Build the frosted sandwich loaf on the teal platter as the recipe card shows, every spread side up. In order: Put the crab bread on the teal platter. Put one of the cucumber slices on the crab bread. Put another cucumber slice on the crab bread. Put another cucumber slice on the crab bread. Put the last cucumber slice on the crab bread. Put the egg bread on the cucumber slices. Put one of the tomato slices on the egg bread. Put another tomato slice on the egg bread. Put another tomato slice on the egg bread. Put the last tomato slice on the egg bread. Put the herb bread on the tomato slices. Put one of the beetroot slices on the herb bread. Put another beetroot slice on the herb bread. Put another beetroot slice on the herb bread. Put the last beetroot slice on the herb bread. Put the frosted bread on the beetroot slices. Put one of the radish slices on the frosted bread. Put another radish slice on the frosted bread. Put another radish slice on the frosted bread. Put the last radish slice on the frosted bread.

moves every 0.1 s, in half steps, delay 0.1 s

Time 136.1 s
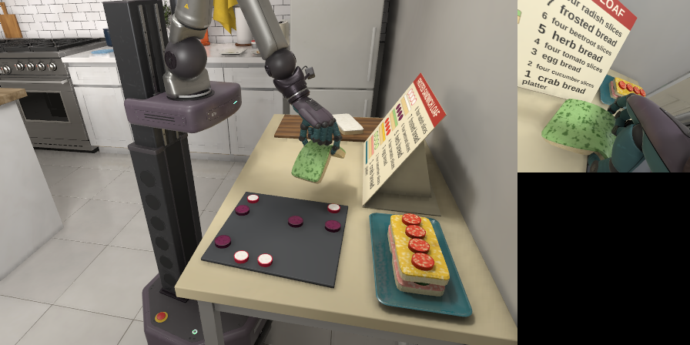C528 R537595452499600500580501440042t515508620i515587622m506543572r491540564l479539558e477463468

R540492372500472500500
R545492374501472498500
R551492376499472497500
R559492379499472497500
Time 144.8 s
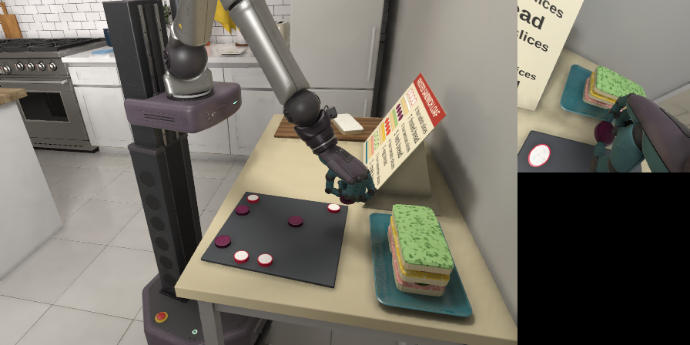C528 R549607411500600500586500450019t517522607i517570608m506543571r490541563l478540557e479481439

R620482464500458500500m500500501r500500501l501500501
R620504464500464500500
R601524470500474500500
R577538478501484498500
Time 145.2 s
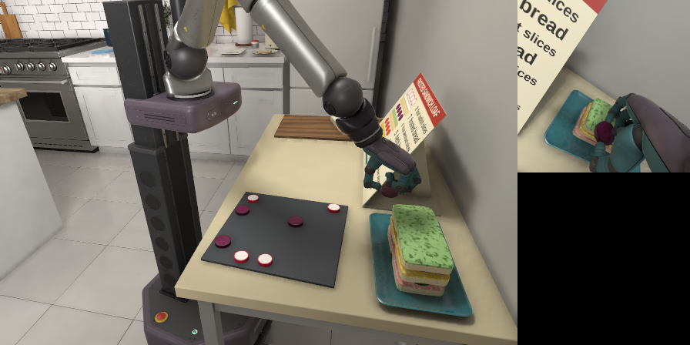C528 R570601405499600500596501474019t517523607i517570608m506543572r490541564l479539558e487487437

R543542488m500500501
R517540496499498497500
R502526501r500500501
R497512501
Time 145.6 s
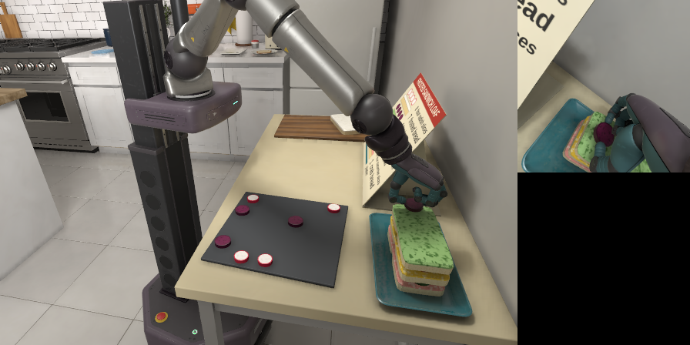C528 R581608402499600501598501481019t517523607i517570608m506543573r490541564l479539558e493498433

hold
hold
hold
R497500501t500499500i500501500
Rt499495500i499506500m500500501l500500501
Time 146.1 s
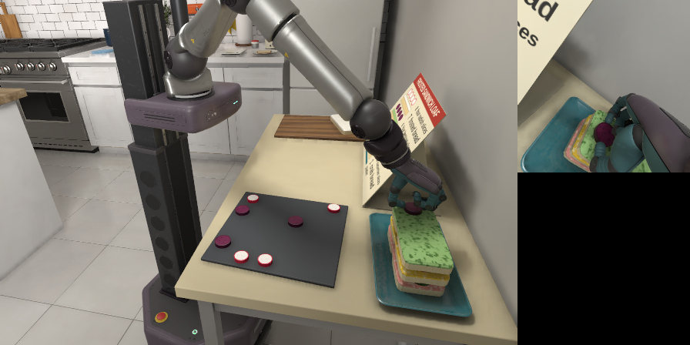C528 R581610402500600500598500481019t517523607i517570608m506543573r490541565l479539558e494499433

Rt499493500i499508500r500499501
R500500500
hold
hold
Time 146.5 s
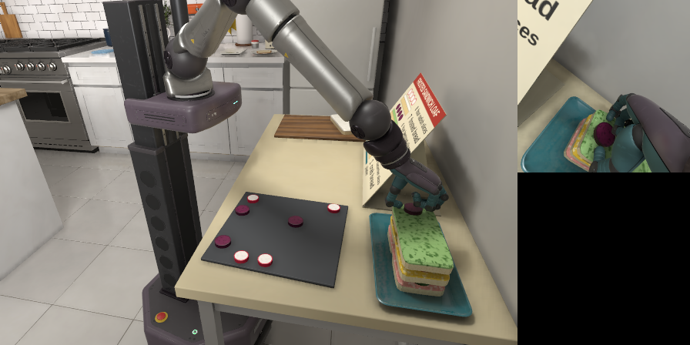C528 R581610402500600500598500481029t516516607i516577608m506543574r491540566l479539559e494499433

R488476504i500501500
R471454508500502500500
R438448517500508500500
R407464527500516500500
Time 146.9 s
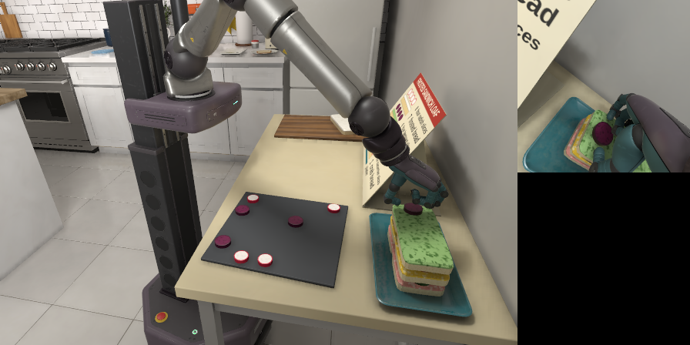C528 R579607402500600500598500481030t516515607i516578608m506543574r491540566l479539559e492496433

R385482533500522500500
R378494533500526500500
R377506532502528501500
R378518533502530501500
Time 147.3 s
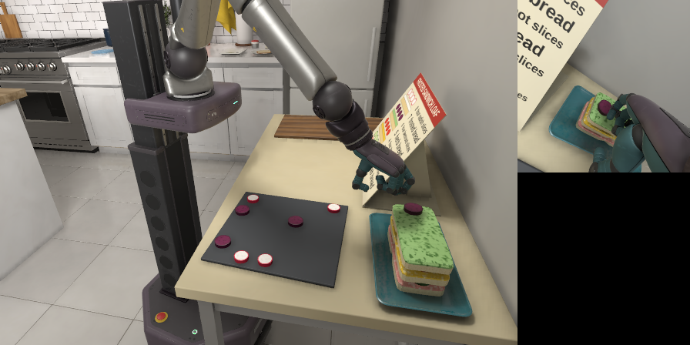C528 R561602407500600499595500469031t516515607i516578608m506543574r491540566l479539559e480484436

R383534533502532501500e447486488
R387546532499532502500e451504477
R391554529499530502500e453518465
R396556527499526502500
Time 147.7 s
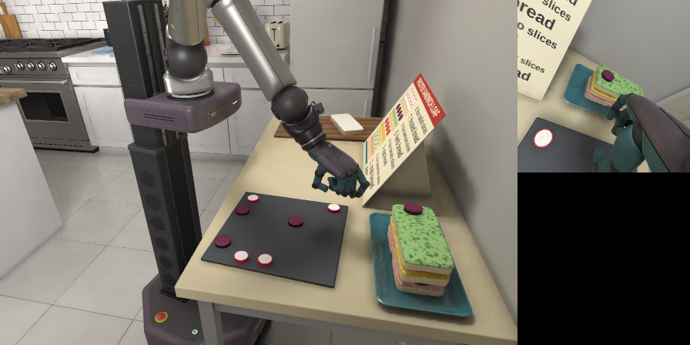C528 R542606412500600500588500453031t516515607i516578608m506543574r491540566l479539559e469481434

R412552524500522500500
R428550522500516500500
R449542517500512500500
R466536511
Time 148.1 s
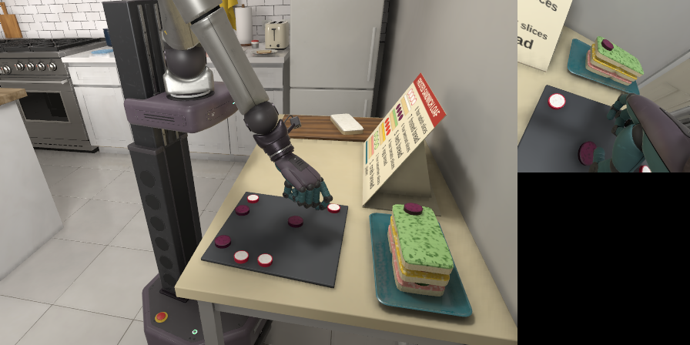C528 R524616417500600500579500439031t516515607i516578608m506543574r491540566l479539559e462486427

R483520504
hold
hold
R499500502
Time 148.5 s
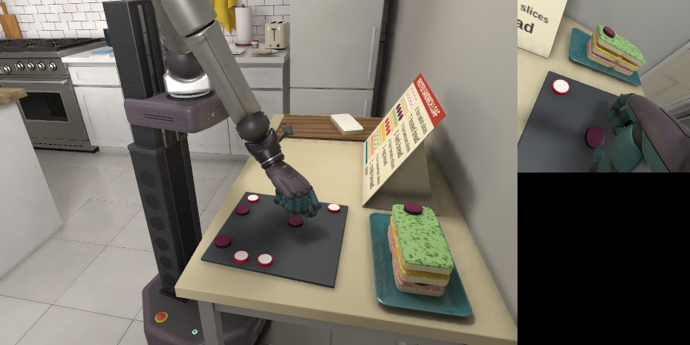C528 R519622419500600500577500436031t516515607i516578608m506543574r491540566l479539559e460491424

hold
Rt500501500i500499500
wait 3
R499520504
R499540504
R499546504
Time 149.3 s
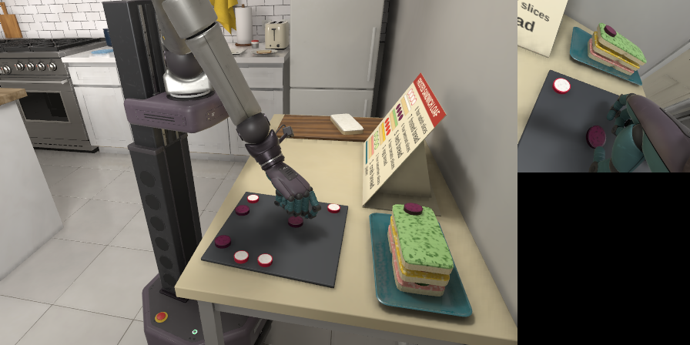C528 R519624419500600500577500436029t516516607i516578608m506543574r491540566l479539559e460492423

R499534502
hold
R499506502
hold
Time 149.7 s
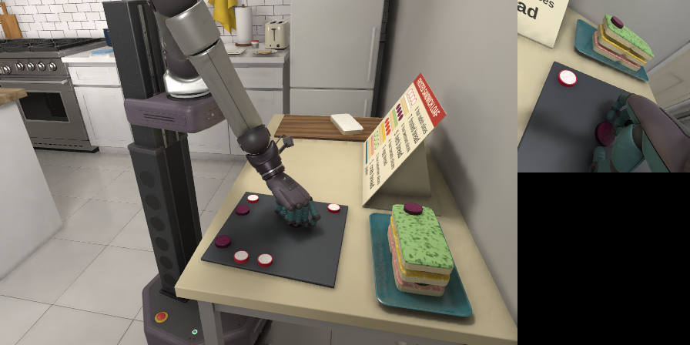C528 R519630419500600500577500436029t516516607i516578608m506543574r491540566l479539559e462499419

hold
Ri500501500
Rt501506500i501495500
Rt501506499
Ri501495500
Rt500500499i500499499
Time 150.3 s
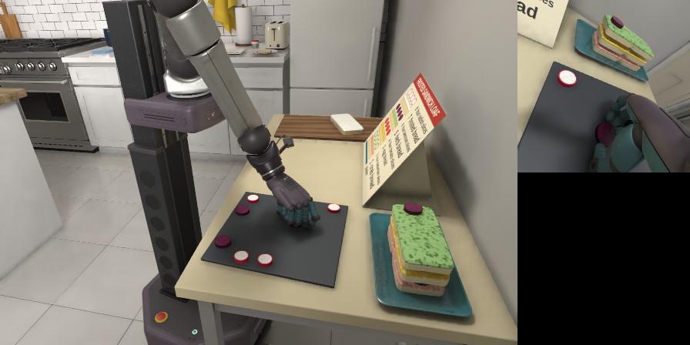C528 R519630419500600500577500436023t517521607i517574608m506543574r491540566l479539559e462499419

Rt500500499m500500498r500501498l500500498
Ri500499500m500500497r500500497
Rt500501500i500499500m500500497l500500498
Ri500498500m500500497r499501498l500501498
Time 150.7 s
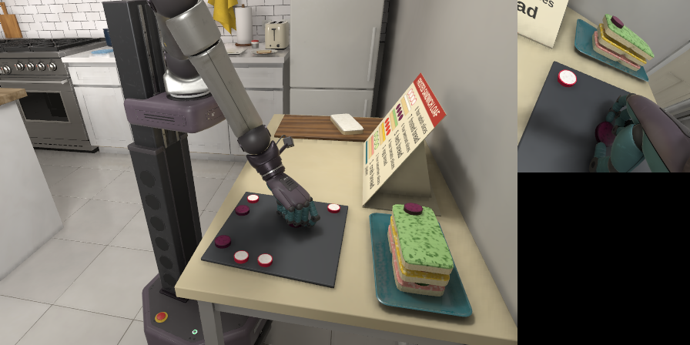C528 R519630419500600500577500436021t517522605i517572607m506543572r491540564l479539558e462499419

Rt500502501
Rt500502500r500501499
Rr500500499
Ri500498500
R497494501
R500476500
R505452498t500502500
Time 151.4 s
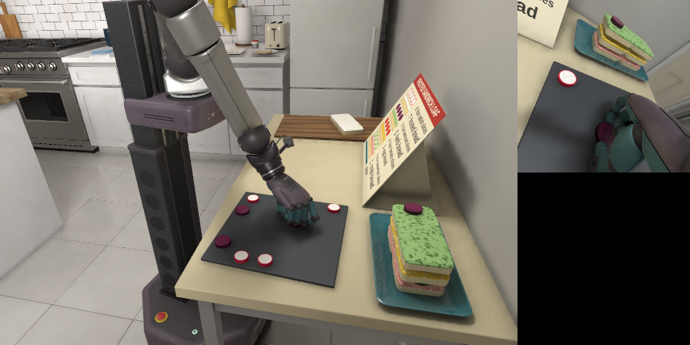C528 R519630419500600500577500436019t517523606i517571607m506543569r490541562l478540556e462499419

R526428488500496500500e500432545
R548414480500488500500t500501500m500500501
R572414467500482500500r500500501l501499501
R587420462500476500500i500499500
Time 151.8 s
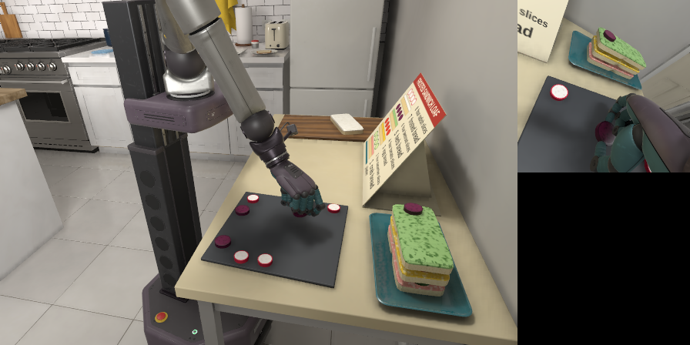C528 R522621418500600500578500437019t516523606i517570607m506543569r490541562l478540556e462488426

R595428457500474500500m500500501r500500502
R599434454500470500500m500500502l500500501
R604446452501468498500
R606458450501468498500r500500501l500500501
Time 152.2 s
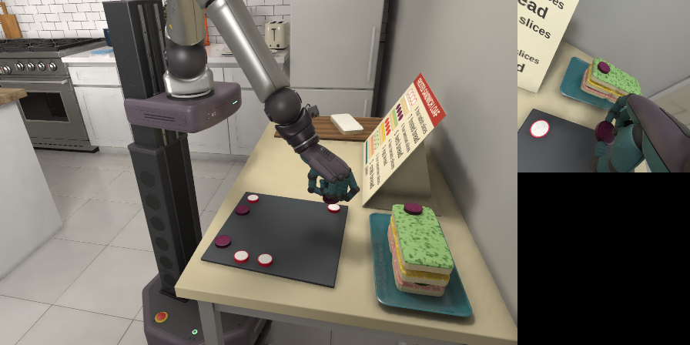C528 R540606409499600500588500452019t516523606i517571608m506543571r490541563l479539557e469480435

R609474449500470500500
R612488448500472500500
R612502448500474500500m500500501
R606512450501478498500
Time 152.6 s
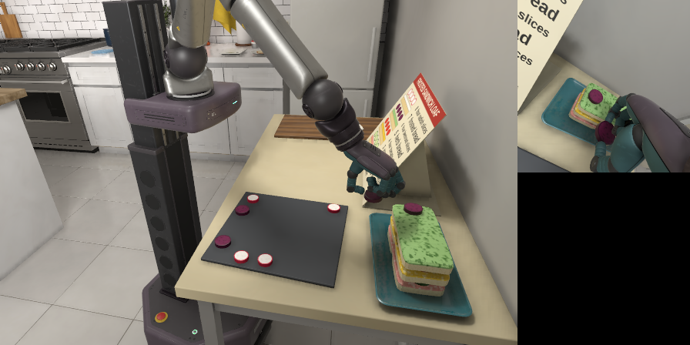C528 R560600400499600500595501470019t516523606i517571608m506543572r490541564l479539558e479485434

R586526460499484497500
R563536470
R534542485l500500501
R513536494
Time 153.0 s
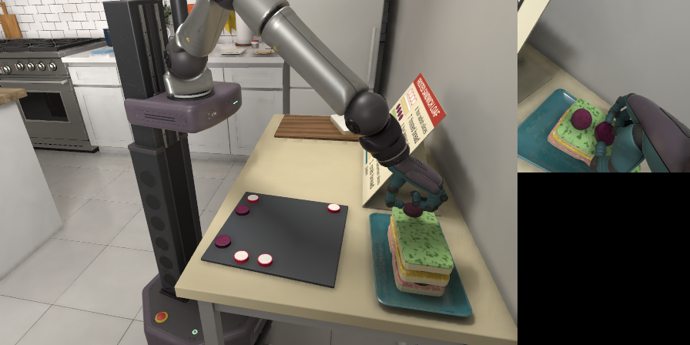C528 R575604392499600501598501480019t516523606i517571608m506543573r490541564l479539558e489499430

R502524501
hold
hold
hold
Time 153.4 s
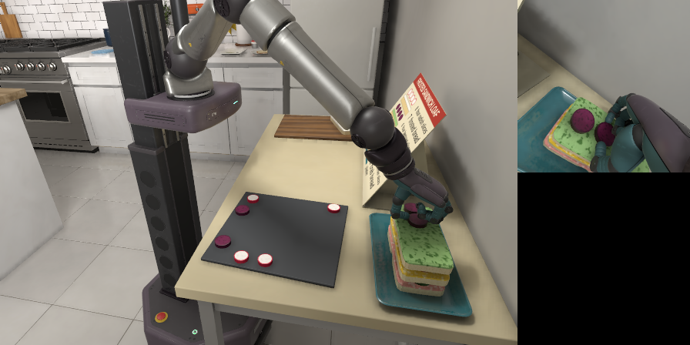C528 R579610391500600500598500480019t516523606i517571608m506543573r490541564l478539559e491503428

hold
Rt500499500i500501500r500500501
R497500501t500497501i500503500m500500501
Rt499494501i499506500r500500501
Rt499493501i499507500
